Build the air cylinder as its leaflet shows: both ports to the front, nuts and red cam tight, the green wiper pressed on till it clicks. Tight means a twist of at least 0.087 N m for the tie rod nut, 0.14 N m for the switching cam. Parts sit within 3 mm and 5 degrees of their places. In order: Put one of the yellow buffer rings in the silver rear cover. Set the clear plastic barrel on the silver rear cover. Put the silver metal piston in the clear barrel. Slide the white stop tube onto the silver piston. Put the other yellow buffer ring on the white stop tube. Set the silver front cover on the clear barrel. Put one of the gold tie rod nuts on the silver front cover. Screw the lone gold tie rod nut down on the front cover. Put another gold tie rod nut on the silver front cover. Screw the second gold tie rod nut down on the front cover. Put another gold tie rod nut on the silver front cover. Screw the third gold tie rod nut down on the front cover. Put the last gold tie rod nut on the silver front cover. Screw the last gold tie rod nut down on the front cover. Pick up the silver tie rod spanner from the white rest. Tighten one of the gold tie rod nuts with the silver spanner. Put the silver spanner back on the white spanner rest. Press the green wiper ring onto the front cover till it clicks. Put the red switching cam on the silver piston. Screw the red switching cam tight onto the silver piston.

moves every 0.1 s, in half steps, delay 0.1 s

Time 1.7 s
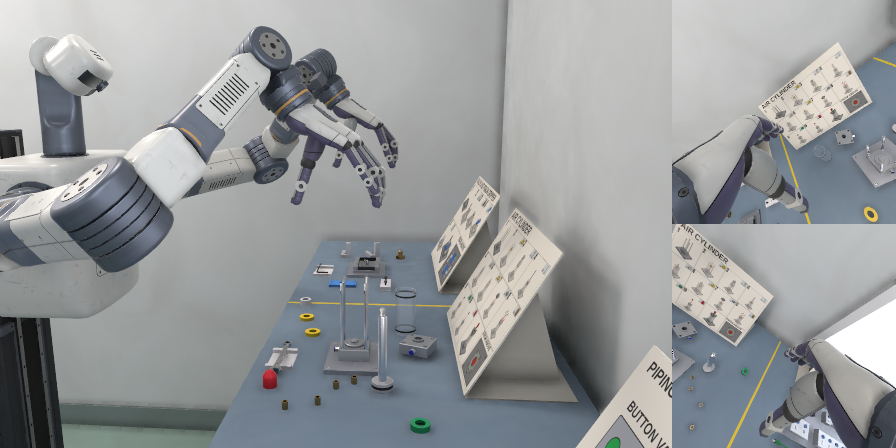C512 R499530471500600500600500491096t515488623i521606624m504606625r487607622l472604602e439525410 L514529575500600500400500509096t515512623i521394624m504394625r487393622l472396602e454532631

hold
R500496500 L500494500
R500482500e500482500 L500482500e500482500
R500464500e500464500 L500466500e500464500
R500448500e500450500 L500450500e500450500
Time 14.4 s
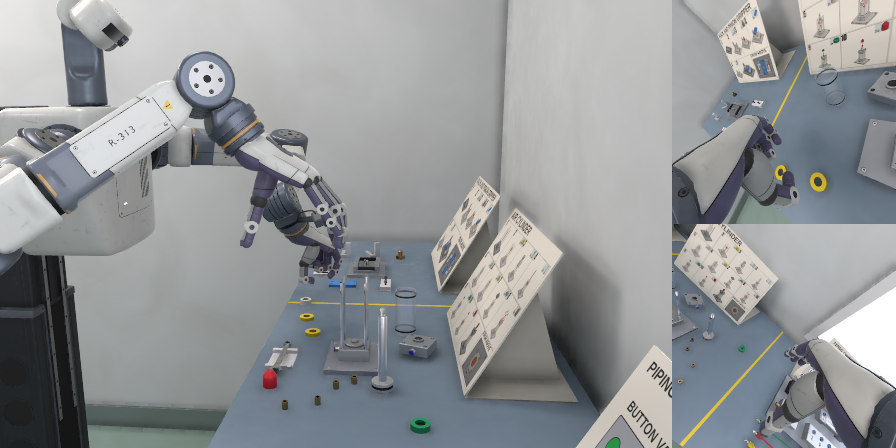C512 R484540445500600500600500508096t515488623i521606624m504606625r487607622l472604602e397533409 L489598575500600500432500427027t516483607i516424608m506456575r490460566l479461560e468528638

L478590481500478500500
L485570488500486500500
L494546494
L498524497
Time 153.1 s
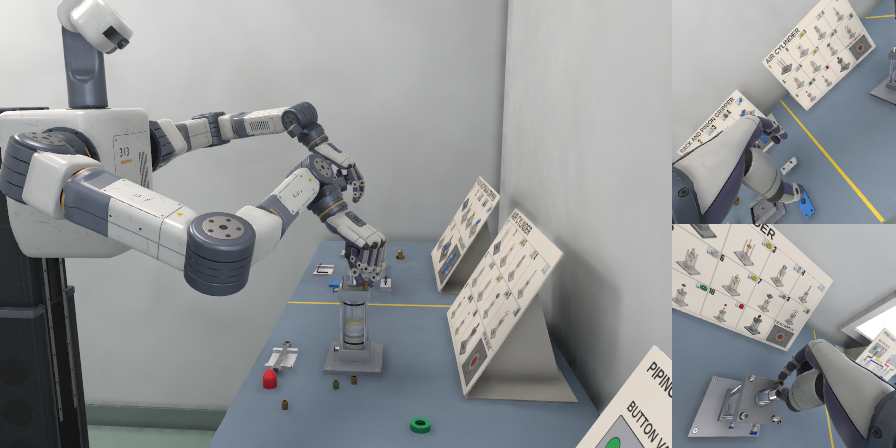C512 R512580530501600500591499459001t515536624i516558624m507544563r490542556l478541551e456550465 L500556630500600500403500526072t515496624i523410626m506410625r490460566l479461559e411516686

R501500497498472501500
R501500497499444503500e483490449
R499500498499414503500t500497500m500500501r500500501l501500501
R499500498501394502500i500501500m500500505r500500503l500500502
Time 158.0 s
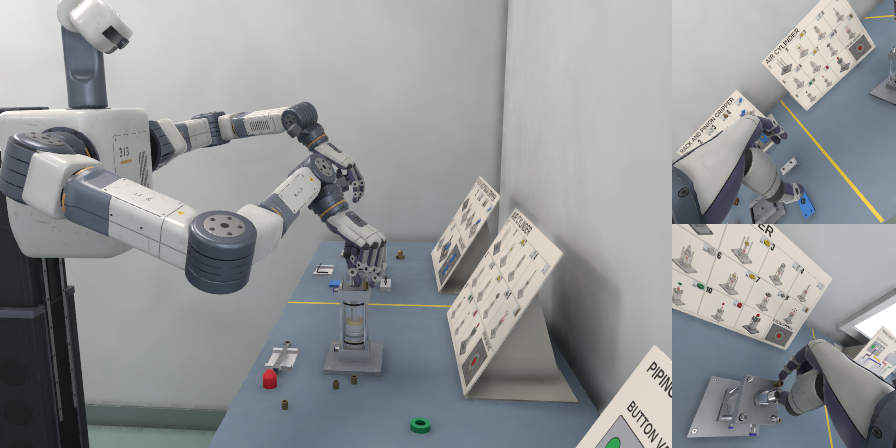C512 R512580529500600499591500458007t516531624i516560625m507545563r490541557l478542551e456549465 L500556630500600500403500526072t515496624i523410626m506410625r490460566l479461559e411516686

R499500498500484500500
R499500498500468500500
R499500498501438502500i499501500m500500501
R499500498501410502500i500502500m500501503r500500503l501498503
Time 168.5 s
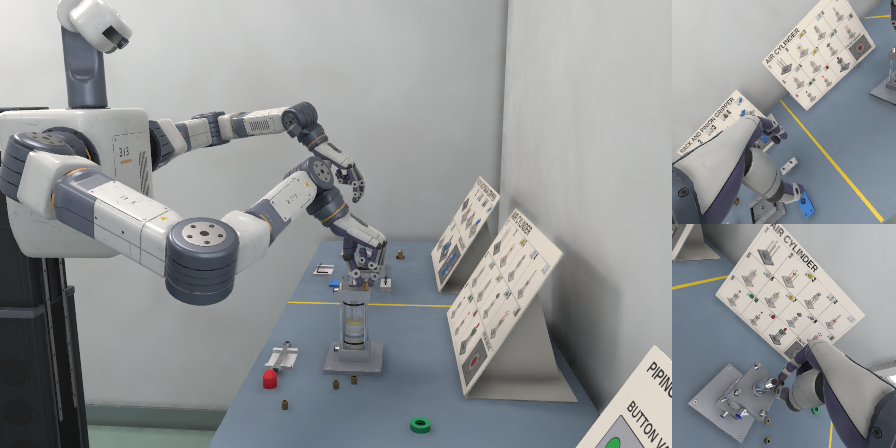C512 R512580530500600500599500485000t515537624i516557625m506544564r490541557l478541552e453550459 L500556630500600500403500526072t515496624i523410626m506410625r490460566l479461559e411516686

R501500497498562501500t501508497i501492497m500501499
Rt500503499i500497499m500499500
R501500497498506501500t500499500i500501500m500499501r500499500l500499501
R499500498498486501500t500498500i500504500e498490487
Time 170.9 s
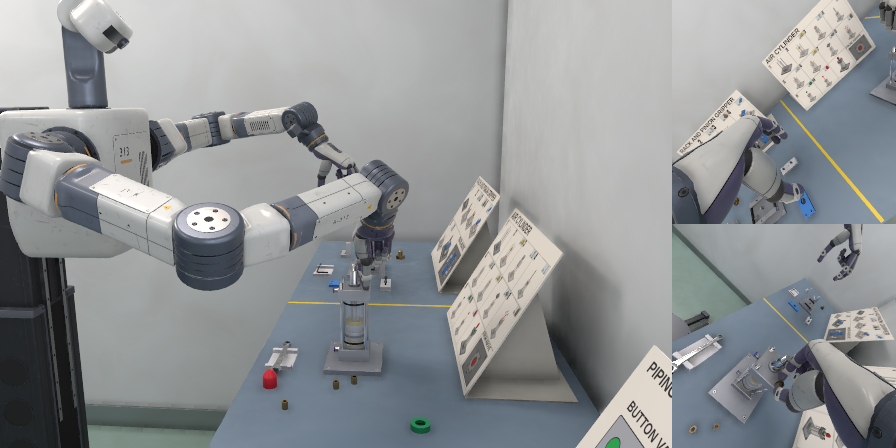C512 R512580530500600500498500600001t515534624i516558625m507544574r491540565l478539559e453545456 L500556630500600500403500526072t515496624i523410626m506410625r490460566l479461559e410516686

R500500500499586498500t501511497i502490497r500500497e471498445
R500500500500604500500m500500497l501501497e471500449
R500500500500608500500m500500497r500500497e476518471
R500502500502612499500i501490496m500500497l500500498
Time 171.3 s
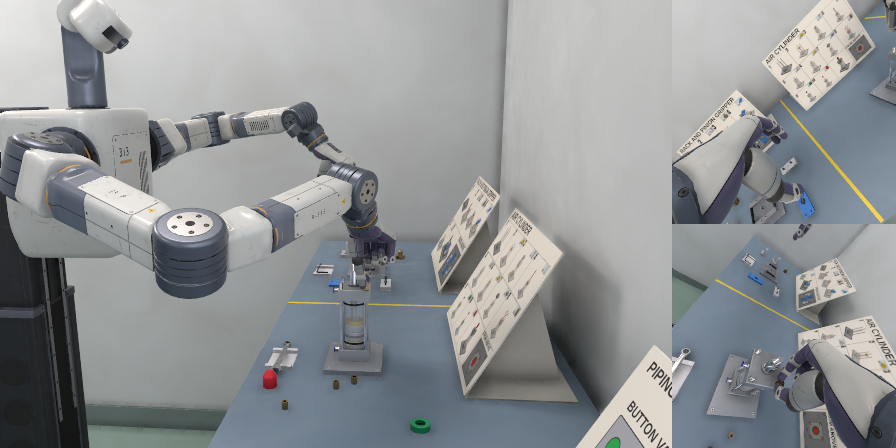C512 R512580530500600499555501584000t515537624i517557625m507544570r491540562l479540556e449546447 L500556630500600500403500526072t515496624i523410626m506410625r490460566l479461559e410516686

R500500500502614499500m500500497r499500497l500500498
R502500499500614500500m500500497r499500497l500500498
R503500498500614500500
R503500498499614498500i501490497m500500497r500501498l500501498e533504564
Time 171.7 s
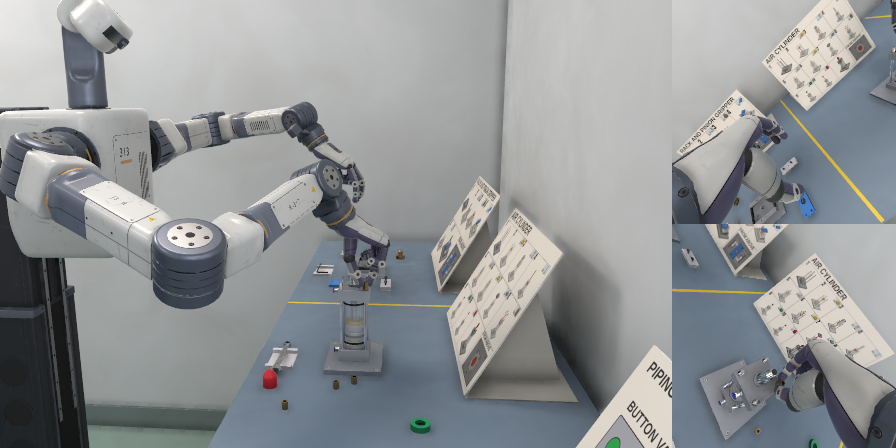C512 R512580530499600500594501533000t514537624i516557625m507544567r490540559l479540554e449549449 L500556630500600500403500526072t515496624i523410626m506410625r490460566l479461559e410516686

R502500499499614498500
R501500497499594498500e532496570
R501500497500566500500t501509497i502490496m500501498r500501499l500501498
R499500496498536501500
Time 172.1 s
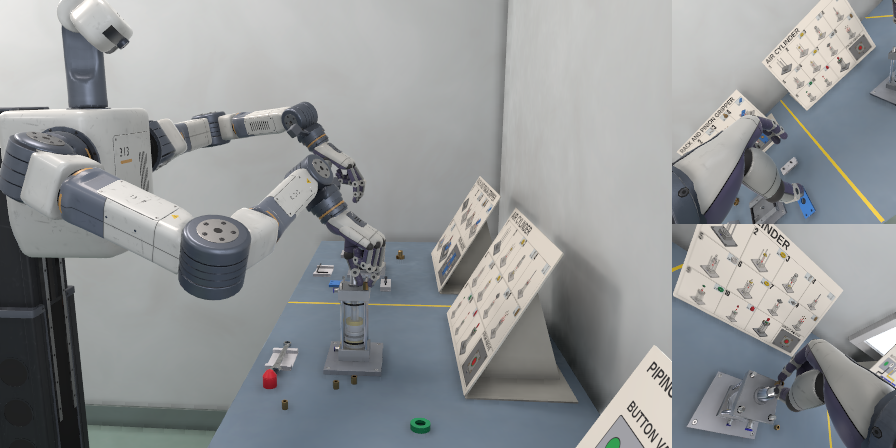C512 R512580530501600500593499464000t516536624i516557625m507544564r490541557l478541552e455550464 L500556630500600500403500526072t515496624i523410626m506410625r490460566l479461559e411516686

hold
Ri501491497r500501499
hold
hold
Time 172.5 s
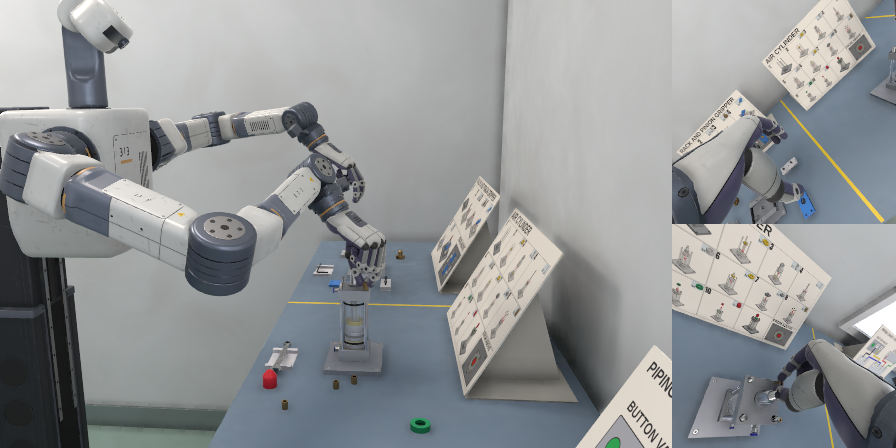C512 R512580530500600500590500457000t516536624i516557625m507545563r490542556l478542551e456550466 L500556630500600500403500526072t515496624i523410626m506410625r490460566l479461559e411516686

R499500498500496500500t500506498i501494498
R499500498500492500500t500501500i500498500
R499500498500482500500t500498500i500501500
R499502498500466500500t500497500i500503500
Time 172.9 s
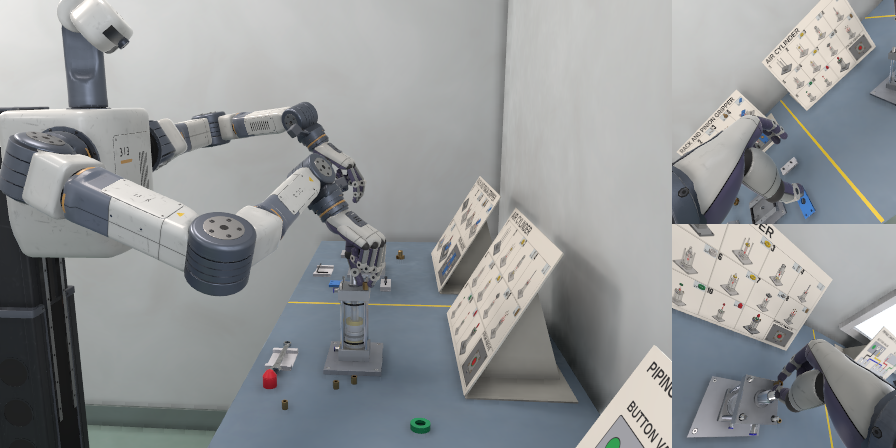C512 R512580529500600499592499461001t517535624i516558625m507545563r490542556l478542551e456550465 L500556630500600500403500526072t515496624i523410626m506410625r490460566l479461559e411516686

R499502498501436502500t500496500i500504500
R499502498501408502500t500497500i500503500
R500498500501392502500t499498500i499502500m500499504r500499504l500499503e467484421
R500498500502386499500t499499500i499502500
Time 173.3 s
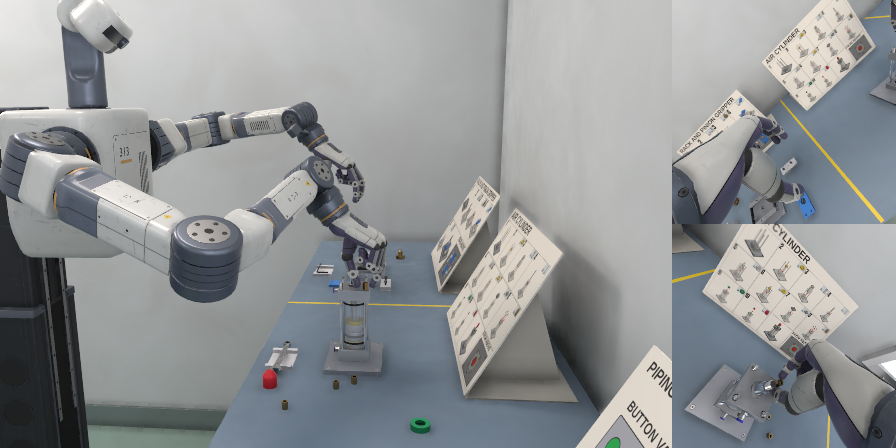C512 R512581529499600499600501503007t516531624i516561625m507545563r490542556l478542551e453549457 L500556630500600500403500526072t515496624i523410626m506410625r490460566l479461559e410516686

R501498502502388499500t499499500m499499508r500497504l501498506
R501500502503388501500i500501500m499500505r500499505l500499503
R501498502503390501500m500501504l500500503
R503496501503390501500m500500502r500501503l500500502
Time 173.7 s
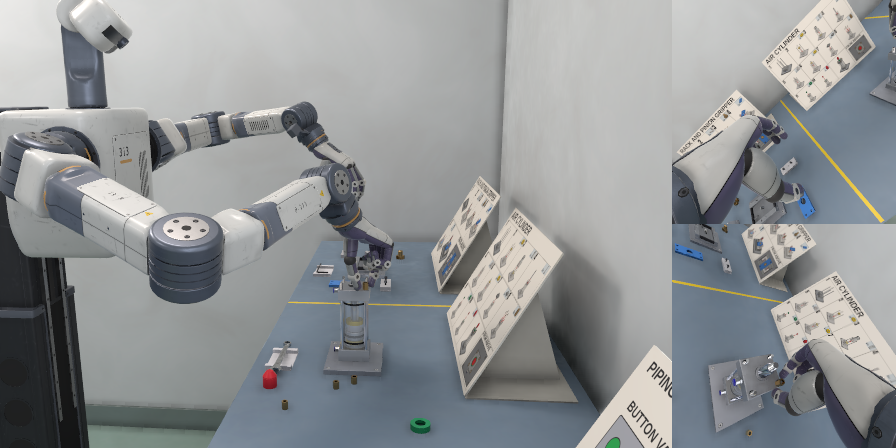C512 R512581529499600498566502575008t515530624i515563625m506544571r490540563l478540557e448546447 L500556630500600500403500526072t515496624i523410626m506410625r490460566l479461559e410516686

R501496502503390501500m500500502r500500502
R501498502503392501500m500500502r500500502
R499498503503412501500m500500502l501500501
R499498503503438501500t499504500i500496500l501499501
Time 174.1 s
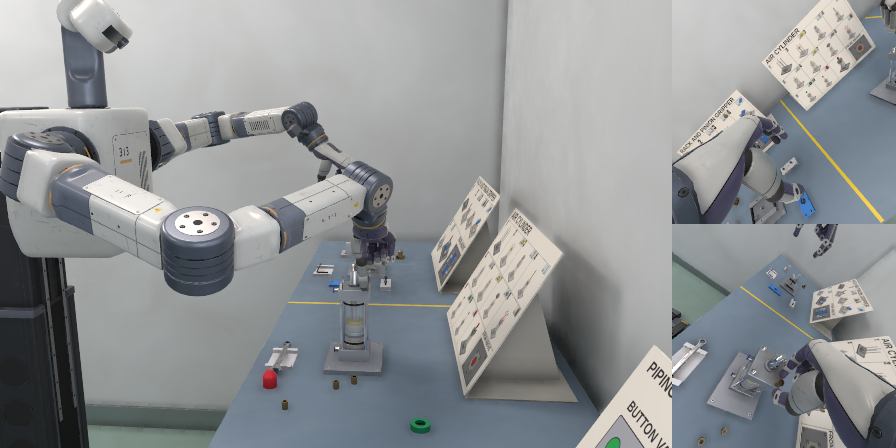C512 R512580529500600499504501600008t515530624i516563625m506544573r490540566l478540558e453545454 L500556630500600500403500526072t515496624i523410626m506410625r490460566l479461559e411516686

R498498501502468499500
R499500498500484500500t500504500i500495500
R499500498499496498500t500504500i500496500
R500500500500504500500t501502499i501497499
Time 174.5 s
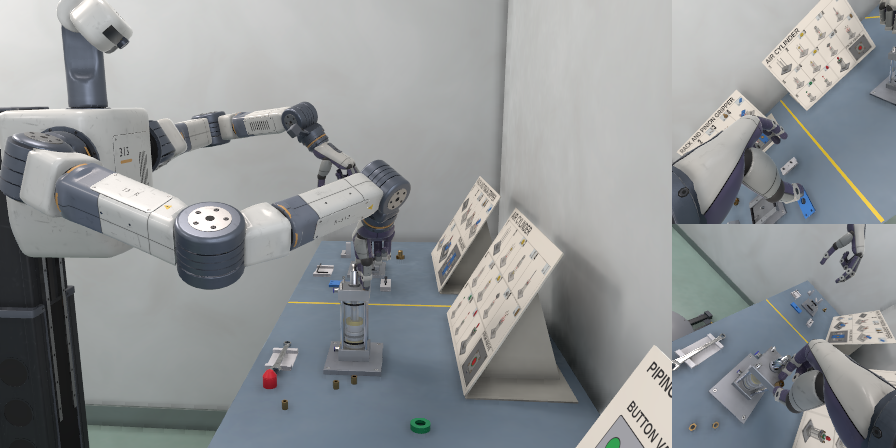C512 R512580529500600500489500599001t515535624i516559626m506544574r490540566l479539559e455545457 L500556630500600500403500526072t515496624i523410626m506410625r490460566l479461559e411516686

R500500500500516500500t501506498i501493497m500500498r500500498l500501499
R500502500500532500500t501510496i502490496m500500497r500500497l500500497
R500500500500560500500t501510497m500500497l501500497
R500500500500590500500m500500497r500500497l501500498
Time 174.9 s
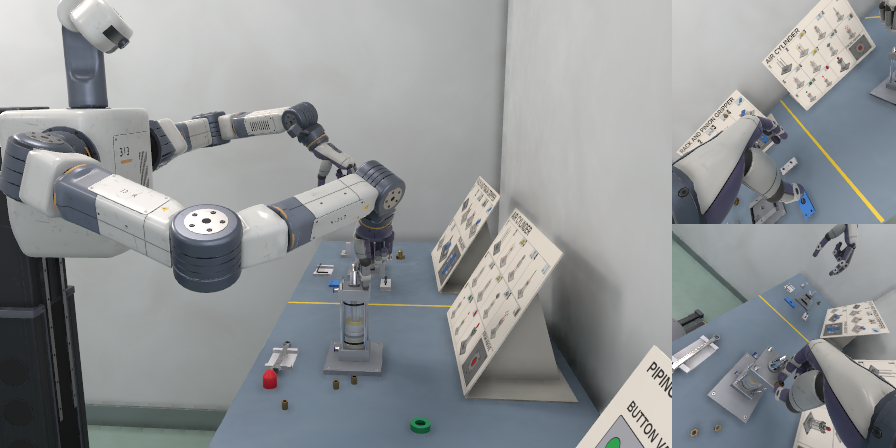C512 R512580530500600500503500600000t515536623i516557625m506544572r490540564l479539557e453545455 L500556630500600500403500526072t515496624i523410626m506410625r490460566l479461559e410516686

R498500501500606500500m500500497r500500497l501501498
R498500501500608500500m500500497l500500498e477512469
R500500500500610500500m500500497r500500497l500500498
R502500499500612500500
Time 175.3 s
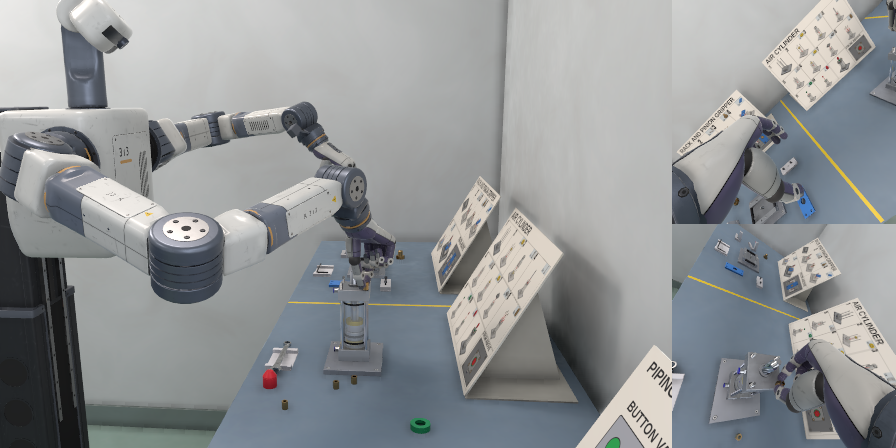C512 R512580530499600499571501571000t514537623i517557625m507544567r491540560l479540554e448548447 L500556630500600500403500526072t515496624i523410626m506410625r490460566l479461559e410516686

R502500499499614498500t503509497m500500497r500500497l500501498
R502500499499614498500
R502500499499616498500m500500497r499501498l500501498
R502500499499612498500e535506578
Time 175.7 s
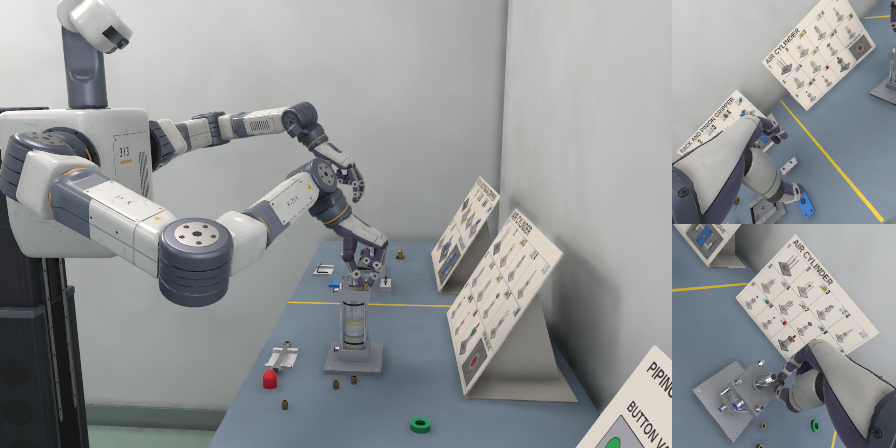C512 R512580530500600500600500505000t515537623i517557625m507544564r490540557l479541552e451550455 L500556630500600500403500526072t515496624i523410626m506410625r490460566l479461559e411516686

R501500497499592498500
R501498497499564498500t501507498i501492498m500501499r500501499l500501500
R501500497500532500500t500503499i500497499m500501500
R499500498498508501500t499500500i500501500m500500501r500499500l500499500
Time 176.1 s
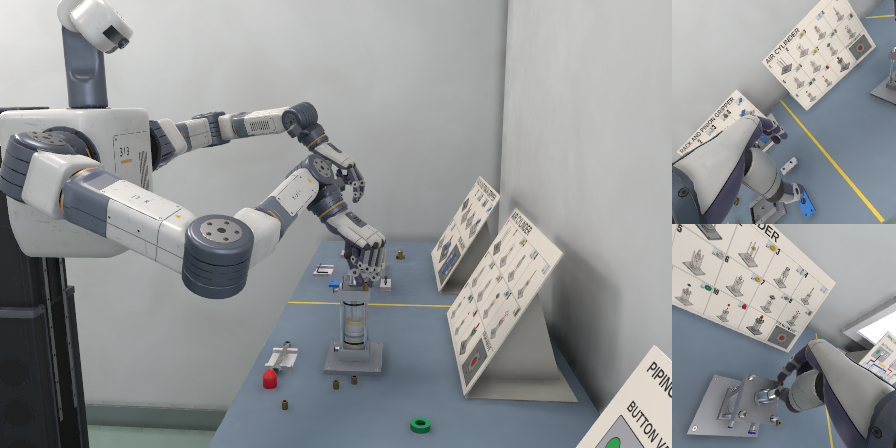C512 R512580530501600500591499459000t516536624i517557625m507545563r490541556l478542551e455551465 L500556630500600500403500526072t515496624i523410626m506410625r490460566l479461559e411516686

R499500498498486501500t500498500i500503500r500499501l500499500
R499500498500470500500t500497500i500503500
R499500498501442502500e485488448
R500500500501416502500i500502500m500500502r500500502l501500501
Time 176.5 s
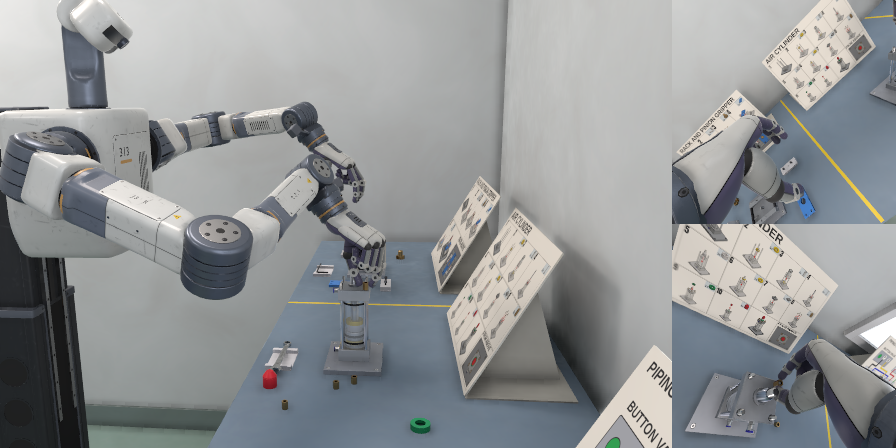C512 R512580529500600500595499470004t516534624i517560625m507544564r490540557l478541551e455551463 L500556630500600500404500526072t515496624i523410626m506410625r490460566l479461559e411516686

R502500499500396500500t499498500i499502500m500501504r500500504l500500503
R500500500500388500500t499498500i499502500m500500505r500499504l500499503
R500500500503386501500i499502500m500500504r500501504l501499505
R500498500503388501500t500498500r500501504l501499504
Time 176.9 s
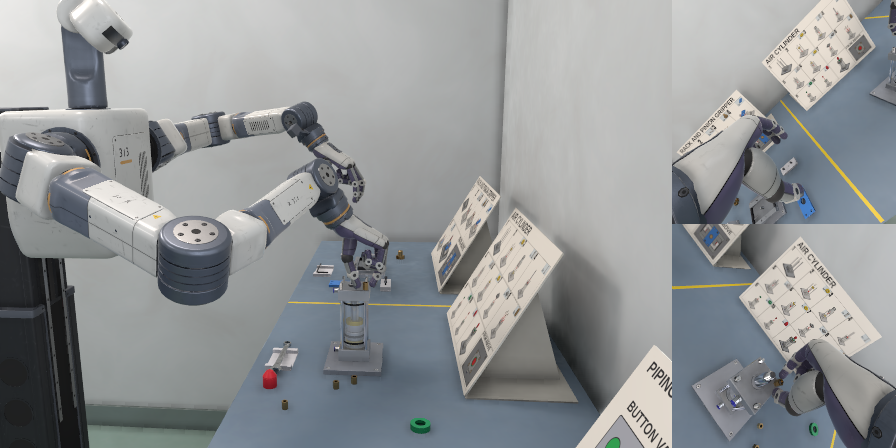C512 R512581529500600498593501536007t515531624i516563625m507544568r490540561l478540554e450548451 L500556630500600500403500526072t515496624i523410626m506410625r490460566l479461559e410516686

R501498502503390501500t500499501m500500502l501499504
R501498502503392501500m499500502r500500502l500500502
R501498502503392501500m499500502r500500502
R501498502503390501500m500500502l500500501
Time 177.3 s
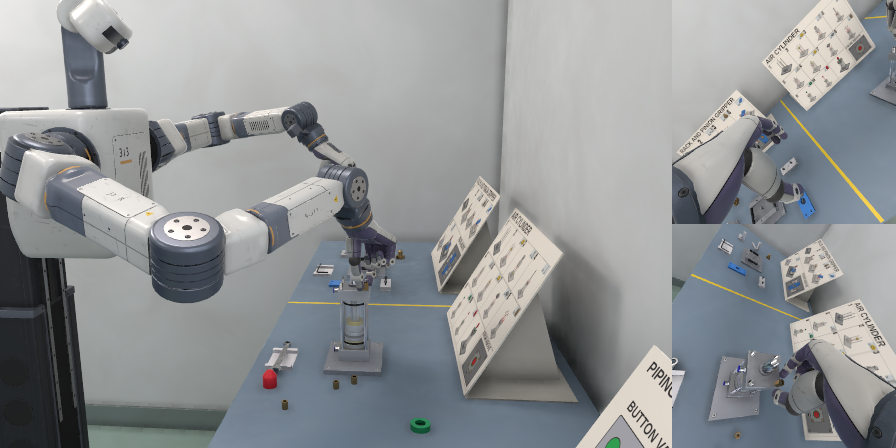C512 R512580529500600499547501588009t515530625i516564625m506544571r490541565l479539559e449546447 L500556630500600500403500526072t515496624i523410626m506410625r490460566l479461559e410516686

R499498503503406501500m500500502
R499500503503432501500t500503500m500499502
R498500501500462500500t500506500i500497501
R499500498500480500500t500506500m500500501
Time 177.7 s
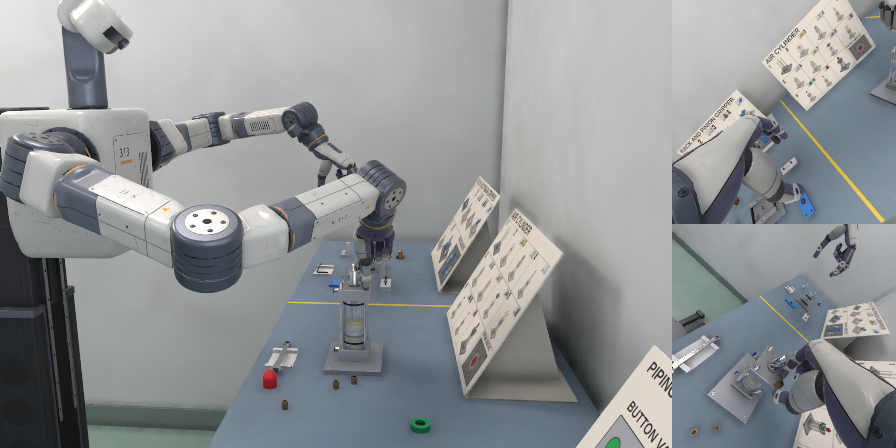C512 R512580530500600500492500600005t515533625i516564625m506543574r490541566l479539560e454545457 L500556630500600500403500526072t515496624i523410626m506410625r490460566l479461559e411516686

R501500497500494500500i500495500
R500500500500502500500t500502499
R498500501500514500500t501506498i501494498m500500499r500500498l500500499
R498500501500528500500t501510497i502491497m500500497r500500497l501500497e489498476
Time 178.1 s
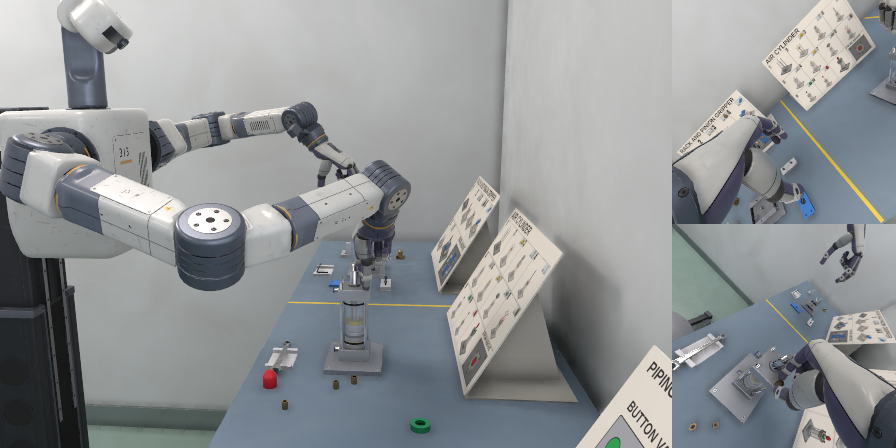C512 R512580529500600500492500600000t515536624i516558625m506544574r490541566l479539560e454545457 L500556630500600500403500526072t515496624i523410626m506410625r490460566l479461559e411516686

R500500500499554498500t501510497
R500500500499584498500t501511497m500500497r500500497l501501497
R498500501500604500500m500500497r500500497
R498500501500610500500t502511496i501491497m500500497r500500497l500500498e475520469
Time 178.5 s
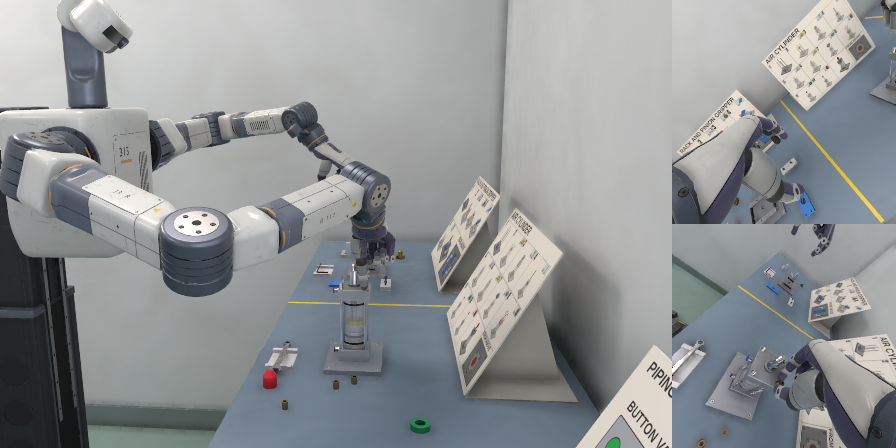C512 R512580529500600499539501592000t515537624i517558625m506544570r490541562l479540556e449545448 L500556630500600500403500526072t515496624i523410626m506410625r490460566l479461559e410516686

R501500502502608499500m500500497r500500497l500500498
R501500502502610499500i501490496m500500497l500500498
R503500501500614500500m500500497r500501497l500501498
R503500501500616500500
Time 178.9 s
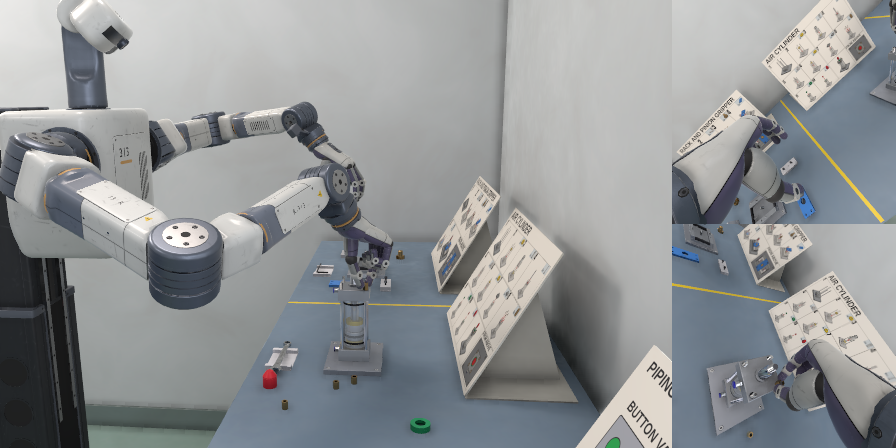C512 R512580530500600500590500544000t515538624i516558625m506544566r490541559l479540553e448549449 L500556630500600500403500526072t515496624i523410626m506410625r490460566l479461559e411516686

R503500501499614498500m500500497l500501498e531506561
R502500499499614498500r499501498
R501498497497596499500
R501500497498572501500e524500558
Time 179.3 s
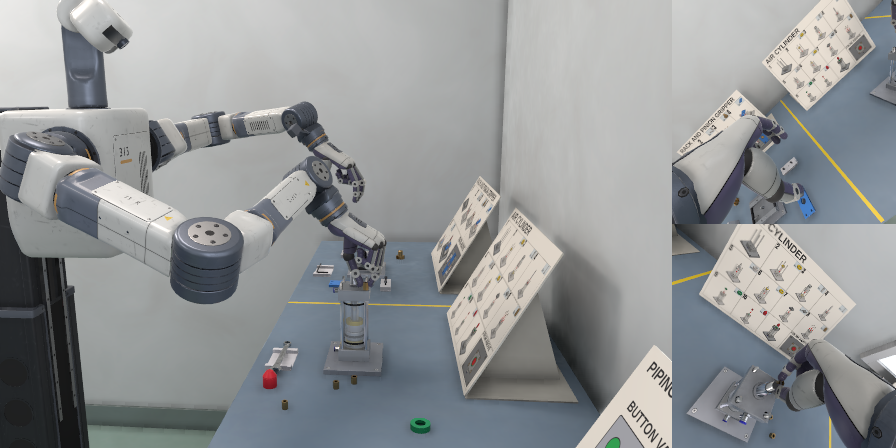C512 R512580530501600501598500481000t515537624i516557625m506544563r490542556l479541551e453550458 L500556630500600500403500526072t515496624i523410626m506410625r490460566l479461559e411516686

R501500497498540501500t502509497i501493498m500501499r500501499l500501500
Rt501506498i500496499m500501500r500501500
Rt501505499i500497500m500500502r500500501l500500501
Rt501506499i500496499r500500502
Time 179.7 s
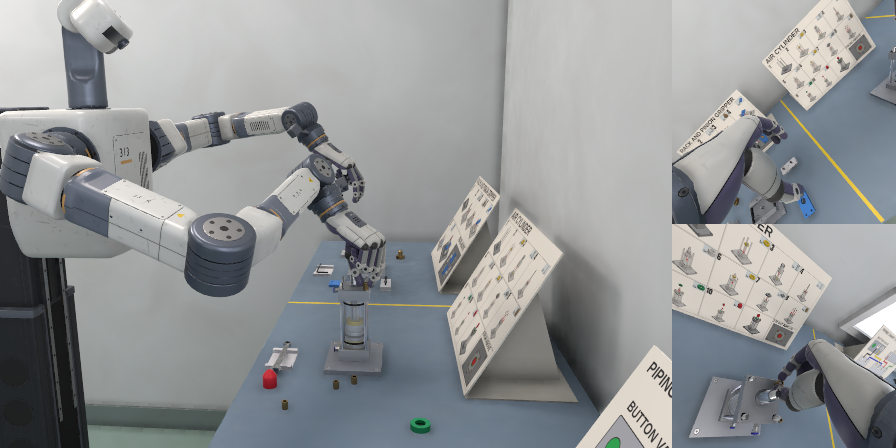C512 R512580530501600500591499458000t516536624i516558625m507545563r490543556l478542551e456550466 L500556630500600500403500526072t515496624i523410626m506410625r490460566l479461559e411516686

Rt501508498i501494498
Rt501506498i501496498r500501500
R501500497500498500500t500502499i500499500m500500499r500500499
R501500497500492500500t500498500i500502501
R499500498500480500500t500496500i499504500
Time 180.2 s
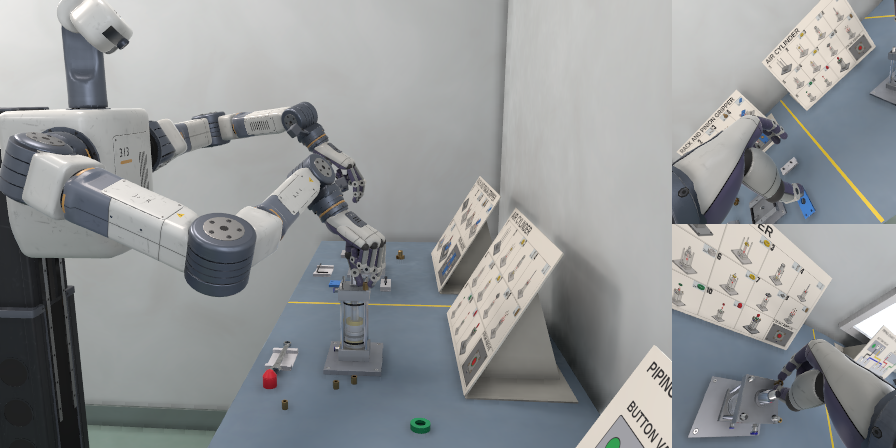C512 R512580529501600500591499459002t516535625i516559626m507544564r490543557l478541552e456550465 L500556630500600500403500526072t515496624i523410626m506410625r490460566l479461559e411516686

R499500498500464500500t500496500i499505500
R500502500501434502500t500496500m500500501r500499501
R500500500501408502500m500500502r500500503l501498503
R499500498500392500500m500499507r500500504l500499503
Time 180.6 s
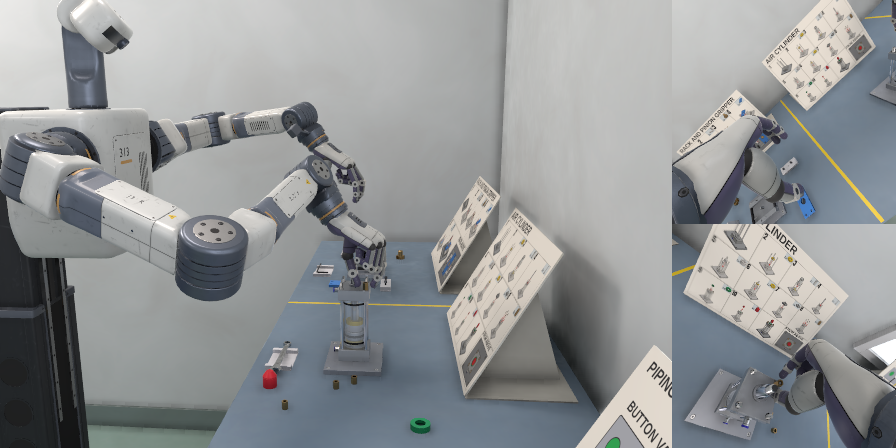C512 R512580529499600500600501496008t516530624i515563626m507544565r490542558l478541553e452550456 L500556630500600500403500526072t515496624i523410626m506410625r490460566l479461559e410516686

R499498498500388500500r500499503l501498504e470482433
R500500500502388499500t499500500m500500504r500500502
R503498501503388501500m500501503r500500502l501499503
R503498501503390501500m500500502r500500502
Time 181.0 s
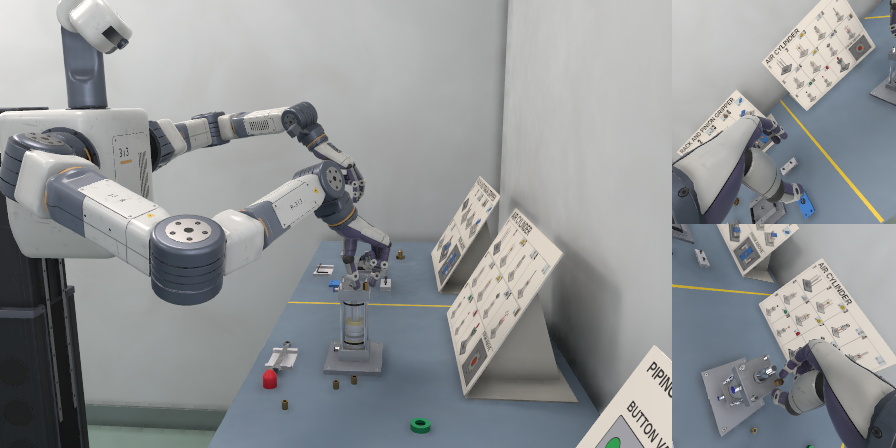C512 R512581529500600499577501564009t515530624i515564626m507544571r490542562l479539557e448547447 L500556630500600500403500526072t515496624i523410626m506410625r490460566l479461559e410516686

R503496501503392501500m499500502r500500502
R501498502503392501500m499500502r500500502l500500501
R499500503503394501500m500500502l500500501
R499500503502416499500r500499501
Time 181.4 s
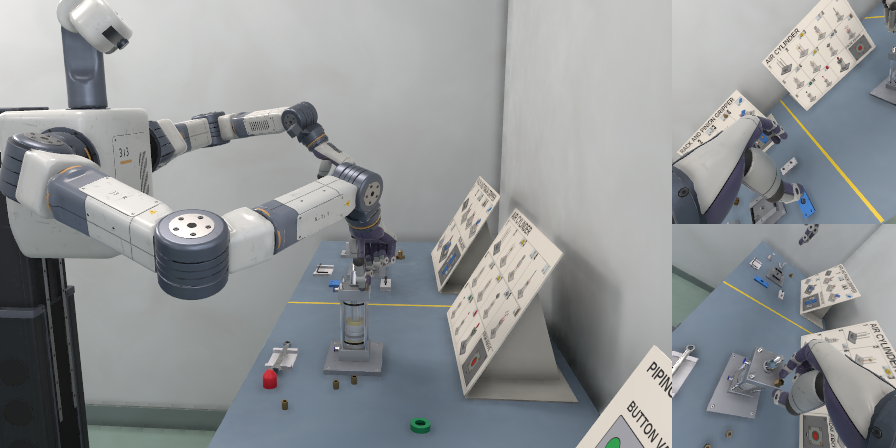C512 R512580529500600499525501597008t515530624i515564626m506543574r490542564l479539559e450546449 L500556630500600500403500526072t515496624i523410626m506410625r490460566l479461559e411516686

R499500503500442500500t500505500i500494500r500499502
R500498500500468500500r500499501
R499498498500484500500t500505500i501494500
R499500498500496500500t500502499i500497499
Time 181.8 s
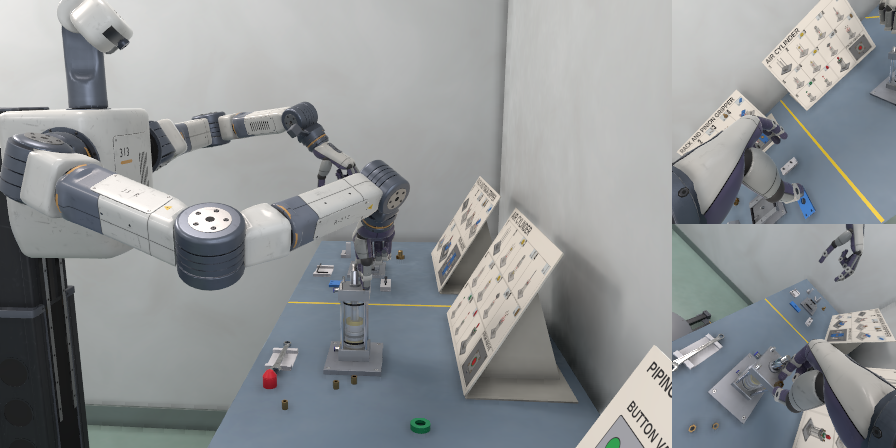C512 R512580530500600500490500599002t515534625i516559626m506543574r490540566l479539559e454545457 L500556630500600500403500526072t515496624i523410626m506410625r490460566l479461559e411516686

R500500500500506500500t500507498i501492498m500500498r500500499l500501499
R500500500500518500500t501511497i502488496m500500497r500500497l501500497
R500500500500534500500t501511497m500500497l501501497
R499500498498564501500t502512496i502489496m500500497r500500497
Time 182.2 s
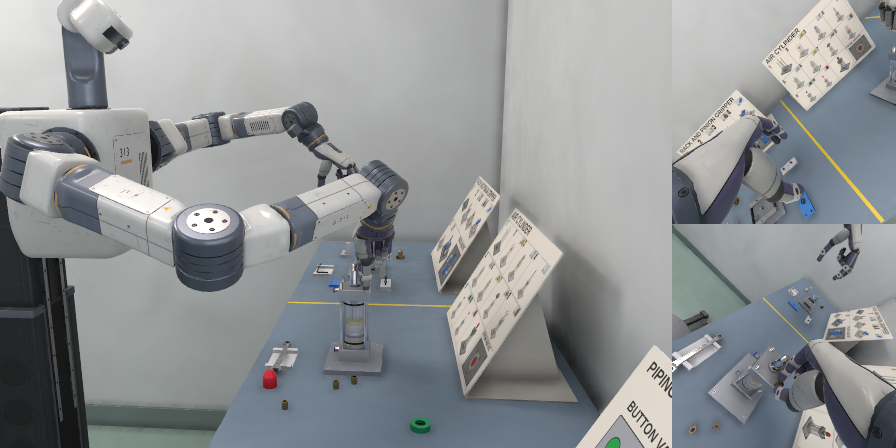C512 R512580530500600500499500600000t515536624i516556625m507544572r490540563l479539557e453546455 L500556630500600500403500526072t515496624i523410626m506410625r490460566l479461559e411516686

R500502500498592501500m500500497r500500497l500500498
R500502500499606498500m500500497r500500497l500500498
R500500500501608497500m500500497r500500497l500500498e477514472
R502500499502610499500
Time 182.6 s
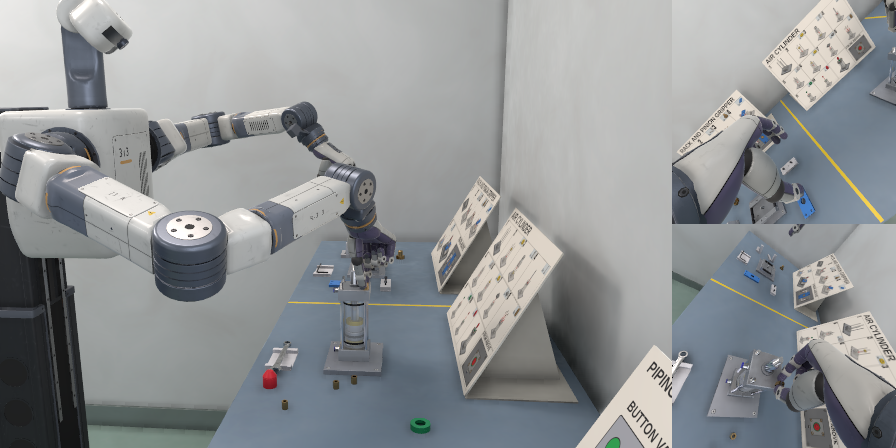C512 R511580530500600499559501581000t515538624i517556625m507544568r490540560l479540554e448547447 L500556630500600500403500526072t515496624i523410626m506410625r490460566l479461559e410516686

R503500498502612499500m500500497r500501497l500501498
R505500497500614500500
R505500497499616498500m500500497l500501498
R504500495499614498500t502507498i501491497m500501498r499501499l500501499e533504564
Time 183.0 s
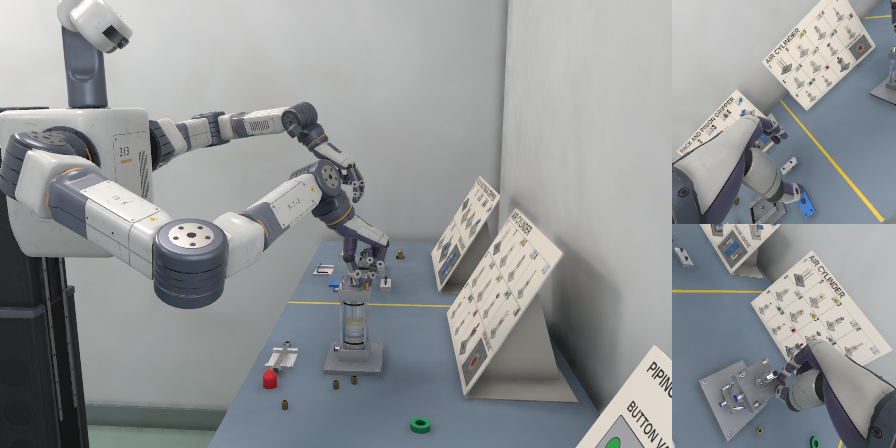C512 R512580530500600500598500521000t515538623i517556625m507544565r490541557l478541552e450550452 L500556630500600500403500526072t515496624i523410626m506410625r490460566l479461559e410516686

R503500493499610498500t502508497i501490496m500501498
R500500493498588501500t502509497i501489496r500501499
R498500494498560501500t501508498i501491497r500501499
R498500494498530501500t501504499i501497499
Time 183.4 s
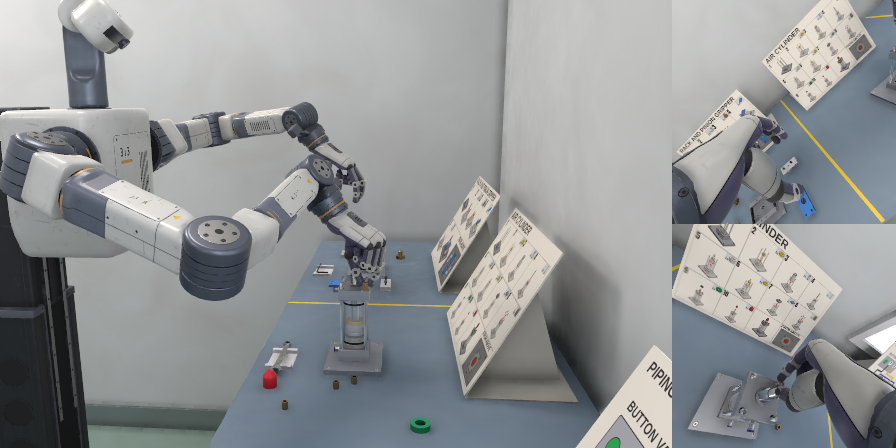C512 R512580530500600500593500463000t515536624i516556625m507545563r490542556l478541551e455551464 L501556630500600500403500526072t515496624i523410626m506410625r490460566l479461559e411516686

R498500497500506500500t500500499i500501500m500500501r500499500
R499502498498486501500t500498500i500503500
R499502498498468501500t499496500i499504500e493490471
R500500500500440500500t499495500i499506500m500500502r500500503l500500502
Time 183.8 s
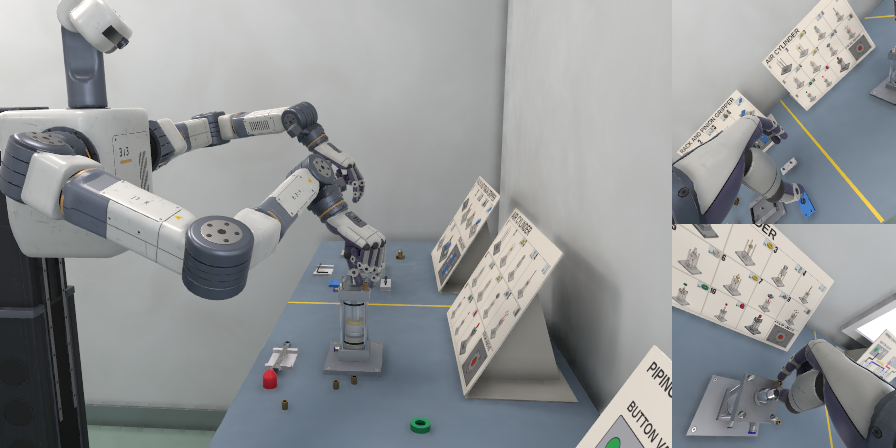C512 R512580529500600499594500466003t516534624i517559626m507545564r490541556l478541551e455551463 L500556630500600500404500526072t515496624i523410626m506410625r490460566l479461559e411516686

R500500500501412502500m500497505r500499504l500499503
R500500500501394502500i499502500m500499504r500499507
R500500500501386502500l501498505
R500498500503386501500m500500502r500500504e475482444
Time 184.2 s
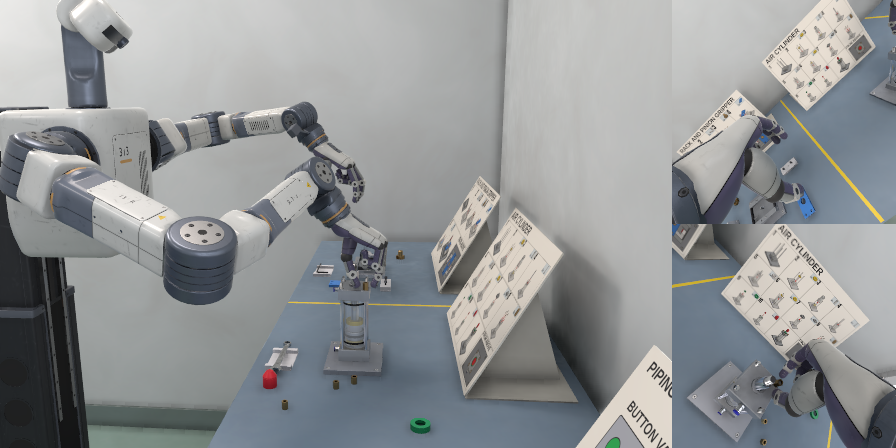C512 R512581529499600498596501528009t515530624i515564626m507543568r490540563l478540555e450549451 L500556630500600500403500526072t515496624i523410626m506410625r490460566l479461559e410516686

R501498502503388501500m500500502l500500503
R501498502503390501500t500500501m500500502r500500502l500500502
R501498502503390501500m500500502
R501498502503390501500m499500502
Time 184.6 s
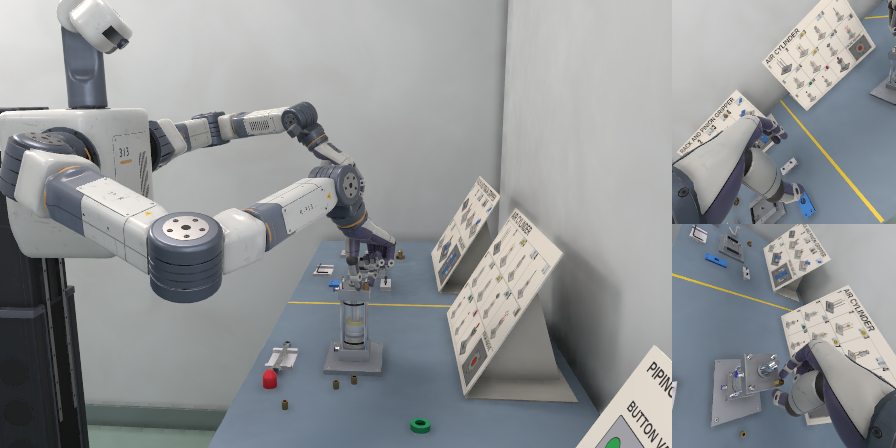C512 R512580529500600498554502584009t515530625i515564626m507543571r490540566l478539559e449546447 L500556630500600500403500526072t515496624i523410626m506410625r490460566l479461559e410516686

R499498503503390501500m499500502
R499498503504410499500m500500502
R499500503503436501500t500505500i500496500m500501503
R500500500500464500500t500506500i501494500m500501502
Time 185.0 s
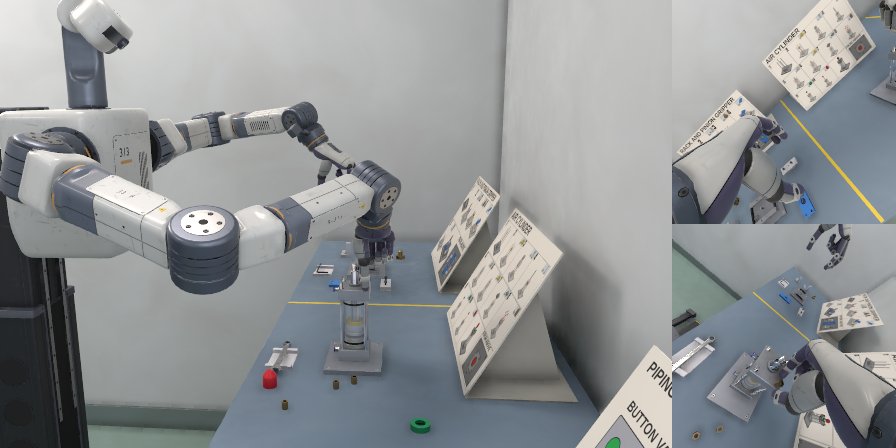C512 R512580529500600500497500600007t515531625i515563626m506543573r490540566l479539559e454545456 L500556630500600500403500526072t515496624i523410626m506410625r490460566l479461559e411516686

R498500501500482500500t500506500i501494500
Rt500504499i500496499
R500500500500504500500t500508497i501492497m500500498r500500498l500500499
R500500500500516500500i501494498m500500497r500500497l501500497
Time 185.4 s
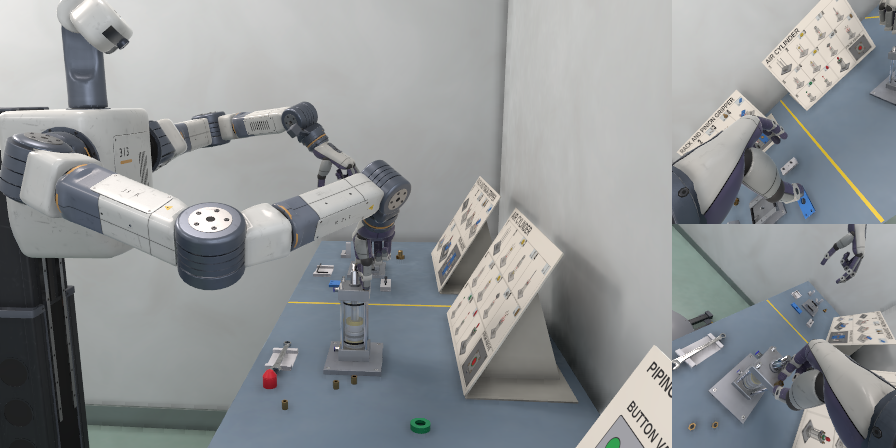C512 R512580530500600500489500599000t515536624i516557625m506544574r490540566l478539559e454545457 L500556630500600500404500526072t515496624i523410626m506410625r490460566l479461559e411516686

R498500501500530500500t501505499i501496499m500500497r500500497
R497500499500558500500t501505499m500500497r500500497l501501497
R499500498500586500500m500500497r500500497
R500500500500604500500m500500497
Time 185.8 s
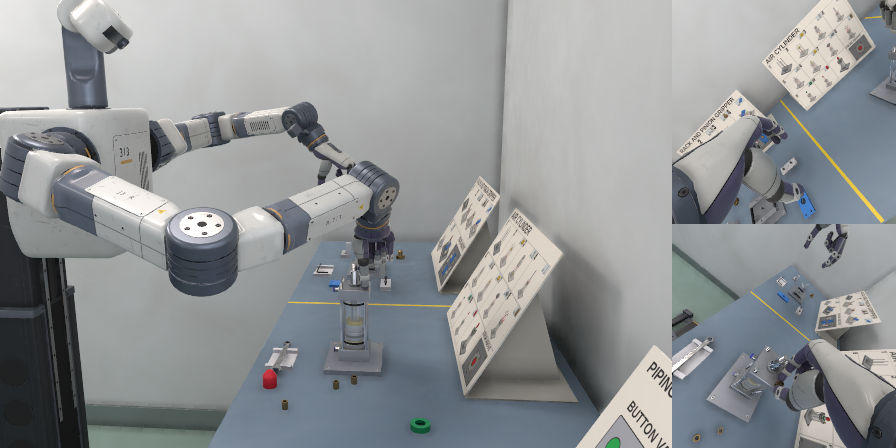C512 R512580529500600499523501597000t514536624i516557625m506544570r490540562l479540555e451546451 L500556630500600500403500526072t515496624i523410626m506410625r490460566l479461559e410516686

R500500500500608500500t502506498i500495498m500500497r500501498l500501499e477512469
R503500501500608500500t501507498i500493498m500500497l500501499
R504500499500612500500t501507498i501492497m500500497r500501498l500501498
R505500497499614498500t501508498i501491497m500500497r499501497
